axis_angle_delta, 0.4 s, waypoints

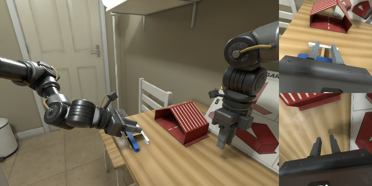R 581 -165 68, 0 0 -100, 91 -41 0, 26. L 488 120 53, 77 -42 -47, -48 -88 0, 35. Camera 139 -163 374, 74 56 -37, 61 -79 1

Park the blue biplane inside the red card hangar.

right position: 0.0 0.0 0.0
left position: 0.0 0.1 -2.9
